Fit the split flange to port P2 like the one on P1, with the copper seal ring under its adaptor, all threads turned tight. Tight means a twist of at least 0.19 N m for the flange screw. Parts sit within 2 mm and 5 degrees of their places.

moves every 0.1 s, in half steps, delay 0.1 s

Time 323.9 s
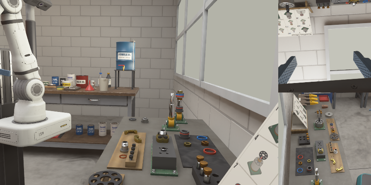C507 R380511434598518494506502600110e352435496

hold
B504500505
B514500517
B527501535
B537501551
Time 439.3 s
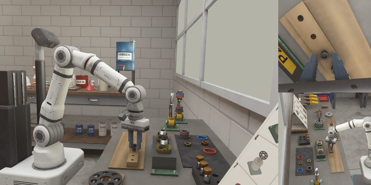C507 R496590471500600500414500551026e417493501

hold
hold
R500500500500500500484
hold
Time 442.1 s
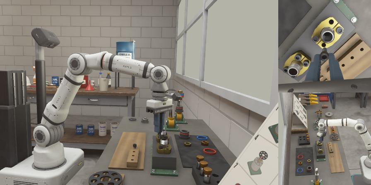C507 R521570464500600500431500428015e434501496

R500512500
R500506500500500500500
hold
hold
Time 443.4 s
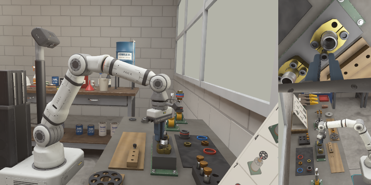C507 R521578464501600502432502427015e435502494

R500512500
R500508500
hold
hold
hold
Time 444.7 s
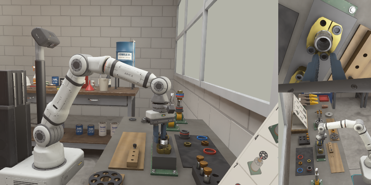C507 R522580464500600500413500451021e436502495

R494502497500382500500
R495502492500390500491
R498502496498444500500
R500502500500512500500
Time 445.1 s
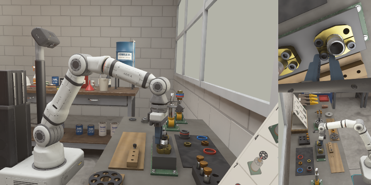C507 R521580463500600500471500404016e435502495

R500502504500570500500
R503502506500606502495
R505500506500620502500
R506500503500612500510
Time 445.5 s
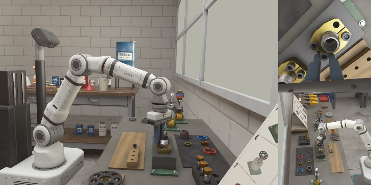C507 R521581464500600500426500433015e435502495

R502500502500556500505
R498500500500488500500
R496500498500430500500
R493500495500396500500
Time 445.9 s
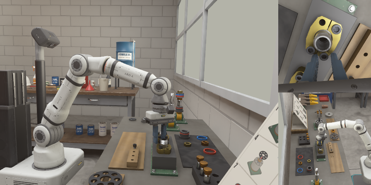C507 R522581464500600500412500452020e436502495

R495500492500380500500
R495500492500388500491
R498498498500446500500
R498498500500512500500
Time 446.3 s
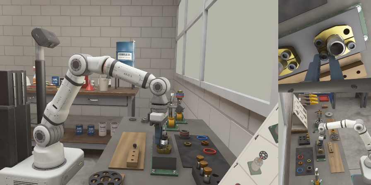C507 R521581463500600500472500404016e435502495

R500498504500570500500
R503498506500606500495
R505498506500622500500
R505498506502612500510
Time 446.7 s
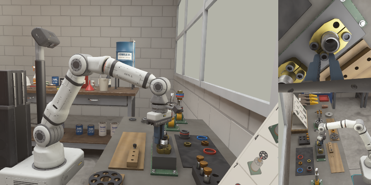C507 R521581464500600500426500433015e435502495

R502498502502554500505
R498498500500488500500
R496500496500430500500
R494500497500396500500
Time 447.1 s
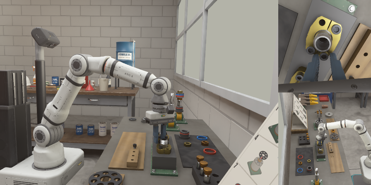C507 R522581464500600500412500452020e436502495

R493500493500380500500
R495500494498388500491
R500500496500446500500
R500500500500512500500
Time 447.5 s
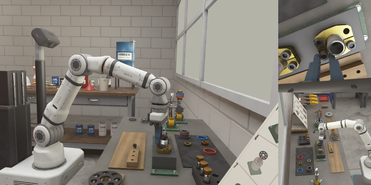C507 R521581463500600500471500404015e435502495

R502500504500570500500
R505500506500604500495
R507500505500620500500
R506500503500612500510
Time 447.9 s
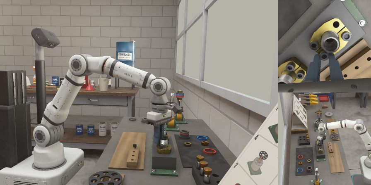C507 R521581464500600500426500433015e435502495

R502500502500554500506
R498500498500488500500
R496500496500430500500
R494500497500396500500
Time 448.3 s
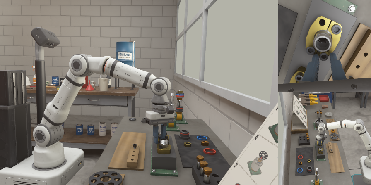C507 R522581464500600500412500452021e436502495

R493498495500380500500
R495498492500386500500
R497500494500426500500
hold
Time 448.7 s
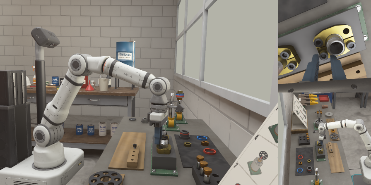C507 R520581463500600500473500404021e435502495

hold
hold
R502498502500518500491
R502498504500542500500
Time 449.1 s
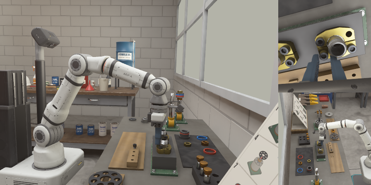C507 R520581463500600500477500403021e435502495

R505500506500576500500
R505500508500604500500
R507500507500618500500
R507500505500612500505
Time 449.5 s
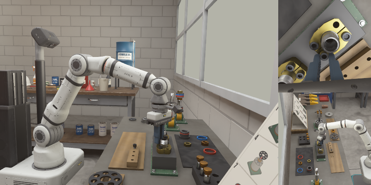C507 R521581464500600500426500433015e436502495

R504500504500556500500
R500500500500488500500
R496500498500430500500
R493500495500394500500
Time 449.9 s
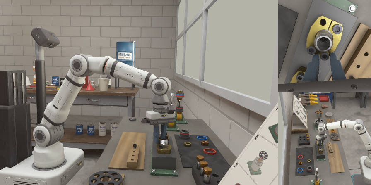C507 R522581465500600500412499452020e436502495

R493500493500380500500
R495500492500390500491
R498498496500446500500
R500498502500512500500
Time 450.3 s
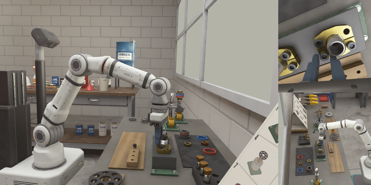C507 R521581463500600500471500404020e435502495

R503500506500570500500
R505500508500604500500
R507500507500618500500
R507500505500610500505
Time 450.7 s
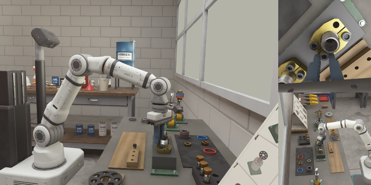C507 R521581464500600500426499433016e436502495

R504500504502556500500
R500500500502488498500
R496500498500430498500
R494500497498394500500
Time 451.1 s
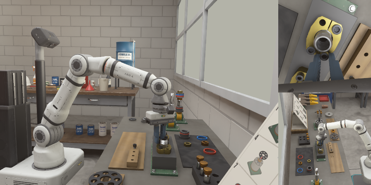C507 R522581464500600500412500452016e436502495

R495500494500380500500
R495500494500390500495
R498500496500446500492
R500498500500512500500
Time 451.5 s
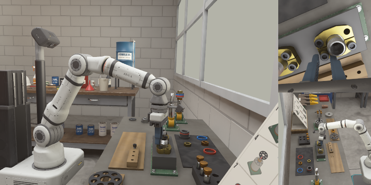C507 R521581463500600500471500404017e435502495

R503498506500570500500
R505498508500604500500
R507498507500618500495
R507498505502612500510
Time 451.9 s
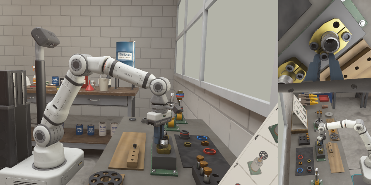C507 R521581464500600500426500433015e435502495

R504498504502556500505
R500498500500488500500
R496498498500430500500
R493500495500396500500
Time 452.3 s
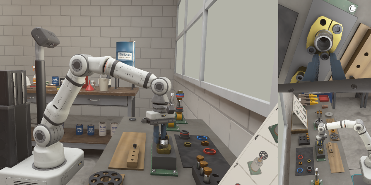C507 R522581465500600500412500452020e436502495

R493500493500380500500
R495500492500388500491
R498500496500444500500
R500500502500512500500
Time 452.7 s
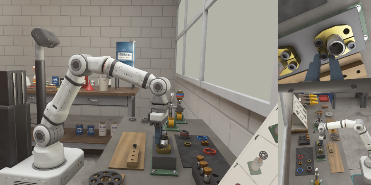C507 R521581463500600500471500404015e435502495

R503500506500570500500
R505500508500604500495
R507500507500620500500
R507500505500612500510
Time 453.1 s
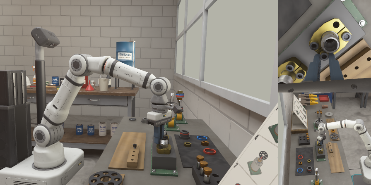C507 R521581464500600500426500433015e436502495

R504500504500554500506
R500500500500488500500
R496500496500430500500
R493498495500396500500
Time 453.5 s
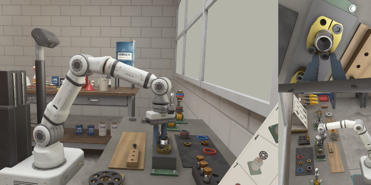C507 R522581465500600500412499452021e436502495

R493498495500380500500
R495500492500386500500
R497500494500426500500
hold
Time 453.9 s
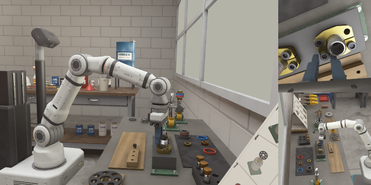C507 R521581463500600500473500404021e435502495

hold
hold
R500500502500518500491
R500500504500542500500
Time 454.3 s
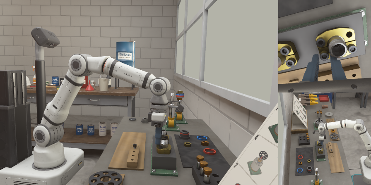C507 R521581463500600500477500403021e435502495

R502500504500576500500
R505498506500604500500
R507498507500618500500
R507498505500612498505
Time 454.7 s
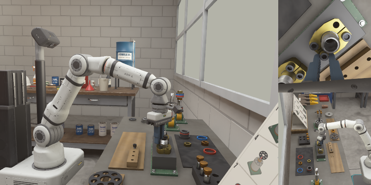C507 R521581464499600500426499433016e436502495

R504498504500556498500
R500498500502488500500
R496500496502430500500
R493502495500396500500
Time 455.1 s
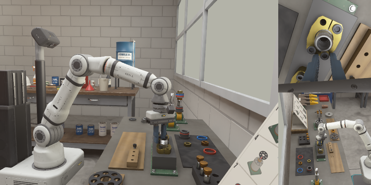C507 R522581465500600500412500452021e436502495

R493500495498380500500
R495500492498388500491
R498500496500444500500
R498500500500512500500
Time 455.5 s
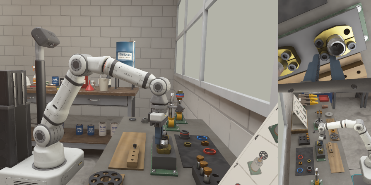C507 R521581463500600500471500404016e435502495

R503500506500570500500
R503500508502606500500
R505500508502620500495
R507498505502610500510
